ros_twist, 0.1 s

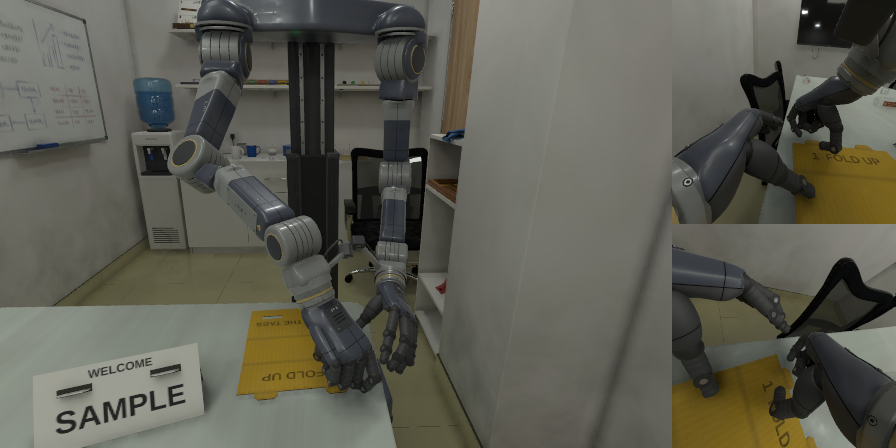R 564 1 8, -8 -8 -99, 74 66 -11, 27, tips 16 18 106, 16 76 107, 6 44 74, -10 41 66, -21 39 59. L 518 51 25, 49 -59 -63, -87 -36 -34, 96, tips 27 13 123, 21 -106 124, 4 -106 125, -13 -107 122, -28 -104 102. Base. Camera 1019 -70 421, -94 12 -31, 13 99 1

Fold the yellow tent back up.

right_twist: {linear: {x: 0.000, y: 0.000, z: 0.000}, angular: {x: 0.00, y: 0.00, z: 0.00}}
right_gripper: {position: 0.027}
right_thumb: {thumb_x: 0.000, thumb_y: 0.000, thumb_z: 0.000}
right_index: {index_x: 0.000, index_y: 0.000, index_z: 0.000}
right_middle: {middle_x: 0.000, middle_y: 0.000, middle_z: 0.000}
right_ring: {ring_x: 0.000, ring_y: 0.000, ring_z: 0.000}
right_little: {little_x: 0.000, little_y: 0.000, little_z: 0.000}
left_twist: {linear: {x: 0.000, y: 0.000, z: 0.000}, angular: {x: 0.00, y: 0.00, z: 0.00}}
left_gripper: {position: 0.096}
left_thumb: {thumb_x: 0.000, thumb_y: 0.000, thumb_z: 0.000}
left_index: {index_x: 0.000, index_y: 0.000, index_z: 0.000}
left_middle: {middle_x: 0.000, middle_y: 0.000, middle_z: 0.000}
left_ring: {ring_x: 0.000, ring_y: 0.000, ring_z: 0.000}
left_little: {little_x: 0.000, little_y: 0.000, little_z: 0.000}
cmd_vel: {linear: {x: 0.000, y: 0.000}, angular: {z: 0.00}}
